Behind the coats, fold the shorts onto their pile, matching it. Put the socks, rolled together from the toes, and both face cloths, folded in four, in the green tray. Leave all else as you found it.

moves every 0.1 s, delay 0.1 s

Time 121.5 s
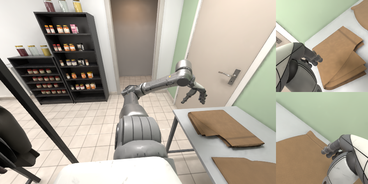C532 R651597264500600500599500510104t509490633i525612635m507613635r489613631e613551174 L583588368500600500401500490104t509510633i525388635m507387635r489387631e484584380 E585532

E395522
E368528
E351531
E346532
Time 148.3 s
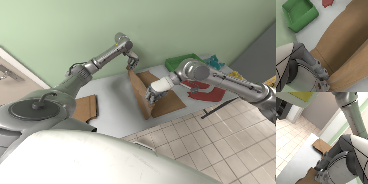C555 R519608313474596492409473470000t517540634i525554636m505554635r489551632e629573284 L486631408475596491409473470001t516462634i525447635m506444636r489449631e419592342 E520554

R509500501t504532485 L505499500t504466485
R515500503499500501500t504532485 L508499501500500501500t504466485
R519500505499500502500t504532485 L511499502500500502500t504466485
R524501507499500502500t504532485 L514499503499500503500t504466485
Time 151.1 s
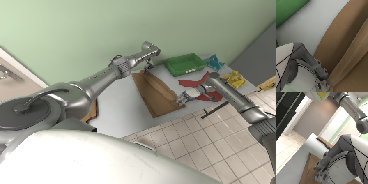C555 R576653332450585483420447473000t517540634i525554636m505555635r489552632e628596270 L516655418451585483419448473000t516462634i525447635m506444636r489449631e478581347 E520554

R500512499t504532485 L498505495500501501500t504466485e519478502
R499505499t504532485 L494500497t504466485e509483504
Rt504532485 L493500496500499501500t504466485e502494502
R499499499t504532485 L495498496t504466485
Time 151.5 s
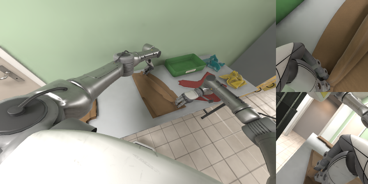C555 R576657332449584483420446473000t517540634i525554636m505555635r489552632e626598271 L516657418449584483420446473000t516462634i525447635m506444636r489449631e482575348 E520554

Rt504532485 Lt504466485
Rt504532485 L496498496500500499500t504466485
Rt504532485 L497498495t504466485
Rt504532485 Lt504466485
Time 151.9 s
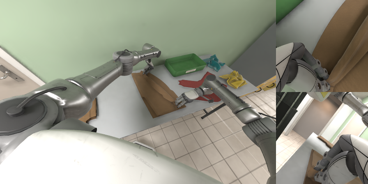C555 R576657332449585483420447473000t517540634i525554636m505555635r489552632e626598271 L516657418449584483420446473000t516462634i525447635m506444636r489449631e481575348 E520554

Rt504532485 Lt504466485
Rt504532485 Lt504466485
Rt504532485 Lt504466485
R499499499t502523490i497489495m501497497r500506500 Lt502476490i497511495m500504497r500494501
R499499500499501499500t499501498i500508500m502512500r500514501 L497498496t500496497i500492500m500489499r499481502
R499498500t497485500i500519501m501521501r500524500 L497497496499500499500t498512500i500480501m500483500r500477502
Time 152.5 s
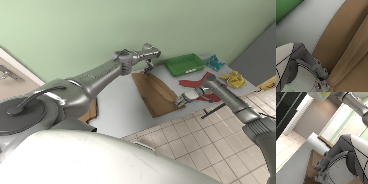C555 R576657332449585483420447473000t517541634i526554636m505555635r489553632e626598271 L516657418449585483420447473001t516462634i525447635m506444636r489447631e480575349 E520554

Rt497480501i500520500m500516500r500518500 Lt497517500i500479500m500480500r500478500
R499497499501500498500t497483501i499517499m500513500r500509499 L498497496501500497500t497517501i499482499r500489498
R500496500502500495500t499493500m500506500r500506499 L498497496502500495500t499507500i500492499
R500496500503500491500t500499500m500503500 L497496496503500492500t500501500m500499500
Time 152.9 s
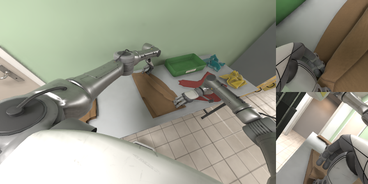C555 R576657332451586483418449473039t514523634i525577635m507577635r489576632e627597270 L516656418451586484419449473039t514477634i525422635m507422635r489421631e473574351 E520554

R502496501504500489500i500501500r500503500 L501496497503500489500
R506497501504500488500 L504496499504500487500
R507498501504500487500e508486501 L507498499504500486500
R508499502504500486500 L508498500504500486500
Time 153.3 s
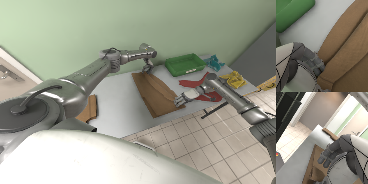C555 R579656333465593488412463471040t514522634i525579635m506579635r489580631e631592269 L519656418465593488412463471040t514477634i525421635m507421635r488421631e459576353 E520554

R509499503505500486500 L508499501504500485500
R510499503505500487500 L509499502504499486500
R510499502504500488500 L510500502504499487500
R512499502503500489500 L511500502504500489500
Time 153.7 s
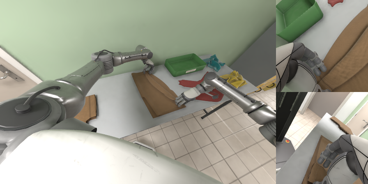C555 R584656335484599494406483469040t514523634i525579635m506579635r489580631e634587268 L524656420484598494407483469040t514477634i525421635m507421635r488421631e452579352 E520554

R512500503503500491500 L511500503504500490500
R512500503503500492500 L511501502503500491500
R512500503503500493500 L511501502502500493500
R512499503502500495500 L512499503502500495500
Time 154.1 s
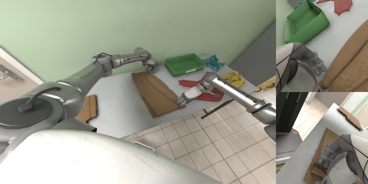C555 R590656337497600498405497469040t514523634i525579635m506579635r489580631e636585268 L529657422497600498405497468040t514477634i525421635m507421635r488421631e452583351 E520554

R512499503 L512498503501500498500
R511498503 L511497502
R509495503 L509494501
R507490502 L507489500
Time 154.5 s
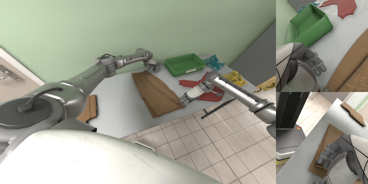C555 R594656338500600500405500469040t514523634i525579635m506579635r489580631e636584268 L534656423500600499405500468040t514477634i525421635m507421635r488421631e457583351 E520554

R505484501 L505484500
R503479500 L503478499
R502475500e504485502 L502474499
R501474500 L500473499
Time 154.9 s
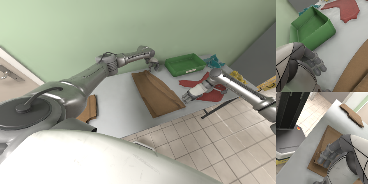C555 R597650339500600500405500469040t514523634i525579635m506579635r489580631e638579268 L537650424500600500405500468040t514477634i525421635m507421635r488421631e457579352 E520554

R499475500 L499475498
R499484499 L499483498
R499492499
hold
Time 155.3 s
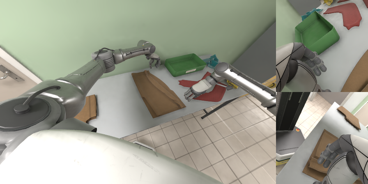C555 R597642340500600500405500469040t514523634i525579635m506579635r489580631e639576268 L537642424500600500405500468040t514477634i525421635m507421635r488421631e455576354 E520554

hold
hold
hold
R498499499 L498498498
R498499499 L497498498
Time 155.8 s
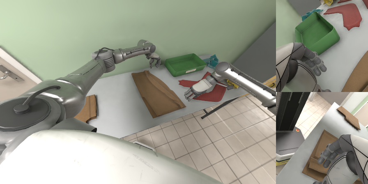C555 R597642339500600500405500469040t514523634i525579635m506579635r489580631e639576268 L537642424500600499405500468040t514477634i525421635m507421635r488421631e455576353 E520554

R498499499
L498499498
L499499498
hold
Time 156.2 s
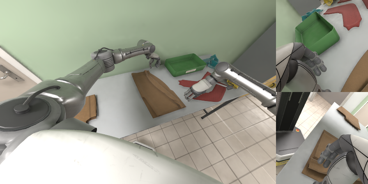C555 R597642339500600500405500469040t514523634i525579635m506579635r489580631e639576268 L537642424500600499405500468040t514477634i525421635m507421635r488421631e454576353 E520554

R497499500t500497500i500503500m500503500r500503500
R493499503501499499500t499495500i500505500m500505500r500505500
R488499507501499498500
R484499510501498497500
R479500513501498496500
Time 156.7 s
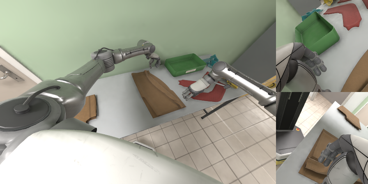C555 R593642342502600501406502467050t513518634i525584635m507584635r489584631e637576271 L537642424500600499405500468040t514477634i525421635m507421635r488421631e454576354 E520554

R473500516502497495500
R469500518502497495500
R469500518503496495500
R469501518503496495500
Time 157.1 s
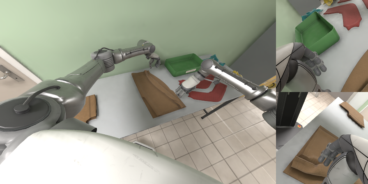C555 R582642350509600503408510463050t513518634i525584635m507584635r489584631e630577280 L537642424500600499405500468040t514477634i525421635m507421635r488421631e454576353 E520554

R469502518503496495500e476499527
R469502518503496495500
R469502517503496494500
R469503517503496494500
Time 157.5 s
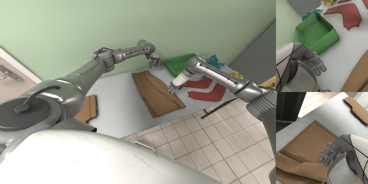C555 R569644357516598507411518458050t513518634i525584635m507584635r489584631e620577290 L537642424500600499405500468040t514477634i525421635m507421635r488421631e454576353 E520554

R469503517503495495500
R469504516503495495500
R469504516503496495500
R470505516503496496500
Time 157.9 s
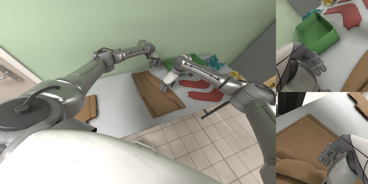C555 R559645364522597512415525454050t513518634i525584635m507584635r489584631e611577297 L537642424500600499405500468040t514477634i525421635m507421635r488421631e454576353 E520554

R471509515503496496500
R476513512503497497500
R486518506502498498500
R496519501
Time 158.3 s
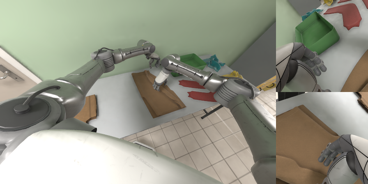C555 R548651370527595516419531450050t513518634i525584635m506584635r489584631e597580305 L537642424500600499405500468040t514477634i525421635m507421635r488421631e455576353 E520554

R501516499
R501510498
hold
R500500498
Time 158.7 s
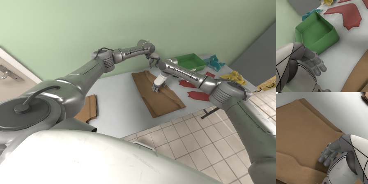C555 R548656371527595516419531450050t513518634i525584635m506584635r489584631e595582304 L537642424500600499405500468040t514477634i525421635m507421635r488421631e454576353 E520554

Re497497503
hold
hold
hold
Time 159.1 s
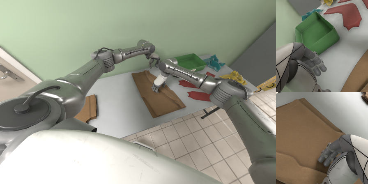C555 R548656370527595516419531450050t513518634i525584635m507584635r489584631e595581304 L537642424500600499405500468040t514477634i525421635m507421635r488421631e455576353 E520554

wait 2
R501499499
hold
R501498498
R501498498
hold
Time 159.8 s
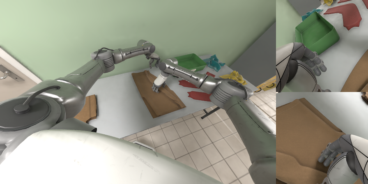C555 R548656370527595516419531450050t513518634i525584635m507584635r489584631e596581304 L537642424500600499405500468040t514477634i525421635m507421635r488421631e455576353 E520554

hold
R501500500
R503502501
R506502502
R509501503499500501500
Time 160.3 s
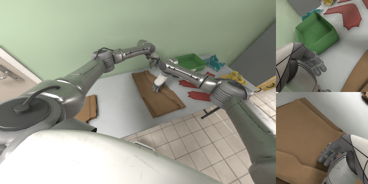C555 R549657371526595516419531450050t513518634i525584635m507584635r489584631e595581304 L537642424500600499405500468040t514477634i525421635m507421635r488421631e455576353 E520554

R510500504
R510499505
R510499504
R510499504
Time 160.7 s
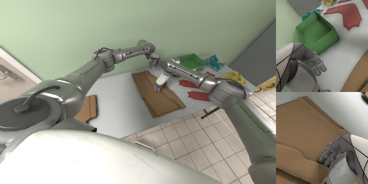C555 R553657374526595515419530450050t513518634i525584635m507584635r489584631e594581305 L537642424500600499405500468040t514477634i525421635m507421635r488421631e455576353 E520554

R510499504
R510499505
R509499505
R509499504
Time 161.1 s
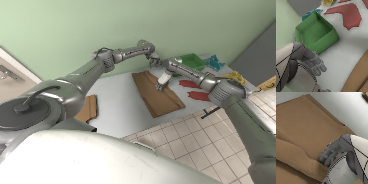C555 R557657376526595515419530450050t513518634i525584635m507584635r489584631e593580306 L537642424500600499405500468040t514477634i525421635m507421635r488421631e455576353 E520554

R510498504
R510498504501500499500
R508499504
R506499502
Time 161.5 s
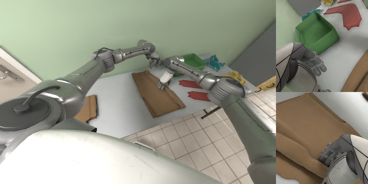C555 R560657378526595516419530450050t513518634i525584635m506584635r489584631e593580306 L537642424500600499405500468040t514477634i525421635m507421635r488421631e455576353 E520554

hold
hold
R500499499
hold
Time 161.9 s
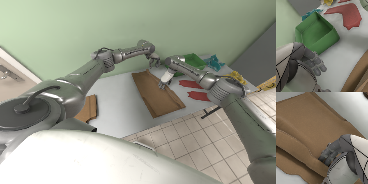C555 R562657379526595516419531450050t513518634i525584635m507584635r489584631e592580306 L537642424500600499405500468040t514477634i525421635m507421635r488421631e455576353 E520554

hold
hold
hold
hold
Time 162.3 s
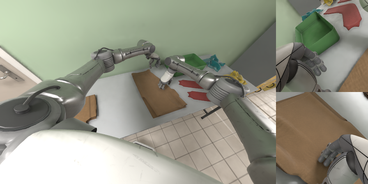C555 R562657379526595516419531450050t513518634i525584635m507584635r489584631e592579307 L537642424500600499405500468040t514477634i525421635m507421635r488421631e455576353 E520554

hold
hold
hold
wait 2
R502492499500500501500t500497500i500503500m500503500r500503500 L498498495500498500500t499504500i500496500m500496500r500496500e499498501
